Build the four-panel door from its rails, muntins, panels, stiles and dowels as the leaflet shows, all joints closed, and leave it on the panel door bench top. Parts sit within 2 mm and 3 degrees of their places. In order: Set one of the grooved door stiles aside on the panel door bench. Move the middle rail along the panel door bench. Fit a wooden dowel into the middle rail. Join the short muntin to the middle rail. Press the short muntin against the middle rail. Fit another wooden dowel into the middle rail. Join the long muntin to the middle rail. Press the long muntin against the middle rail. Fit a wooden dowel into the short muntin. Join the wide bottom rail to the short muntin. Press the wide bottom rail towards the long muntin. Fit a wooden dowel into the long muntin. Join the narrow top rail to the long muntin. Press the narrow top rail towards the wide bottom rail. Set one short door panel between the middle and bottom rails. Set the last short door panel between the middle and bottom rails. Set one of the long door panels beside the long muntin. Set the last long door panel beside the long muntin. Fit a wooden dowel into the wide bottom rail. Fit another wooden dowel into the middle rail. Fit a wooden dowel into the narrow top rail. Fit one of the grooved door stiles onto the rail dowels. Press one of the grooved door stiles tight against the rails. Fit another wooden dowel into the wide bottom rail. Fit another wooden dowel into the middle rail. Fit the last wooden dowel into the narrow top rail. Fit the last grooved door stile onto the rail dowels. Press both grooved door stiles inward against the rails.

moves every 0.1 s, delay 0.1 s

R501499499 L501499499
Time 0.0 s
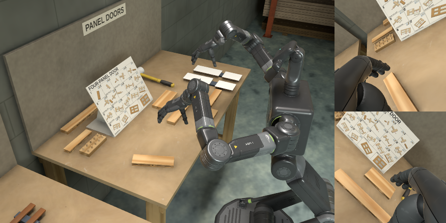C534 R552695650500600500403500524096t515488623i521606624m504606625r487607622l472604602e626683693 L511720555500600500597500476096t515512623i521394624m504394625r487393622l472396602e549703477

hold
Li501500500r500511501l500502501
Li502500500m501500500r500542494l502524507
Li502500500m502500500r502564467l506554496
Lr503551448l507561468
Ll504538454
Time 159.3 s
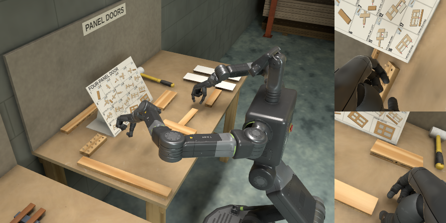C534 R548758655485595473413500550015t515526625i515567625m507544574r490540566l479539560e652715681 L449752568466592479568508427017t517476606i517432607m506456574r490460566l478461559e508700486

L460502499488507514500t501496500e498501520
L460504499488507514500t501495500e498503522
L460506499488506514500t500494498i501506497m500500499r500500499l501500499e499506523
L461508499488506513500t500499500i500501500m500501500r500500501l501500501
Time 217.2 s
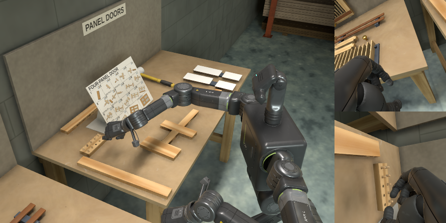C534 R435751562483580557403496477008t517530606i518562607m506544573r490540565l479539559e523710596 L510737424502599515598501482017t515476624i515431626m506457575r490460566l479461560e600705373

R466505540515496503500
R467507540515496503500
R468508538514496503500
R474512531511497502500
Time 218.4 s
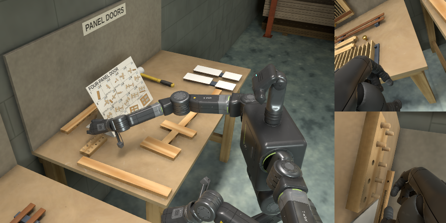C534 R413760587474557578405500468010t517529606i518565607m506543574r490540566l479539560e520717585 L511737424502599515598501482017t515476624i515431626m506457575r490460566l479461560e600705373

R501502500
R501505500
R501508500
R500509500500499501500
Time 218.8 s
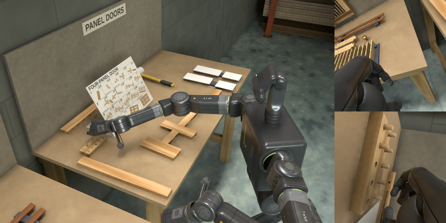C534 R413762586474558577405500468010t517529606i518565607m506543574r490540566l479539560e520717585 L510737424502599515598501482017t515476624i515431626m506457575r490460566l479461560e600705373

R500509500
R501509500
R501508501
R501506501
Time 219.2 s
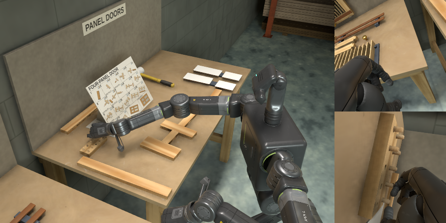C534 R413766586473557577406500467010t517529606i518565607m506543574r490540566l479539560e520719584 L510737424502599515598501482017t515476624i515431626m506457575r490460566l479461560e600705373

R501502501
hold
hold
Rt501505500i501495500
hold
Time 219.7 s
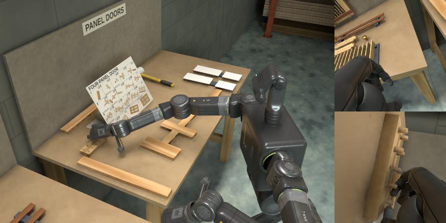C534 R413768586473557577406499467010t517529606i518565607m506543574r490540566l479539560e520720583 L510737424502599515598501482017t515476624i515431626m506457575r490460566l479461560e600705373

hold
Rt500502500i500495500
hold
Rt499501500i500495500
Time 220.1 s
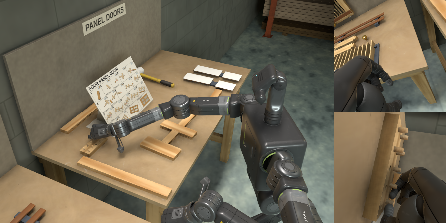C534 R413768586473557577406499467002t518534606i518560608m506543574r490540566l479539560e520720583 L510737424502599515598501482017t515476624i515431626m506457575r490460566l479461560e600705373

Rt500502500i501495500
Rt500503500i501495500
Rt500499500i500499500
Rt500501498i500498498m500500499r500500499l500500499
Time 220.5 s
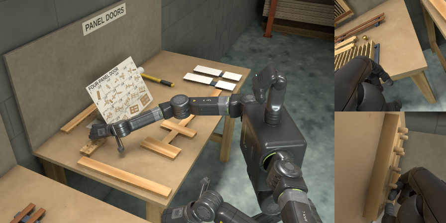C534 R413767586473557577406499467000t517536607i519555608m506543574r490540566l479539560e520720583 L510737424502599515598501482017t515476624i515431626m506457575r490460566l479461560e600705373

Rt500502497i500497497m500500497r500500497l501500497
Rt501505498i501496498
R501498501t501504499m500500497r500500497l501500497
R501495501m500500497r500500497l500500497
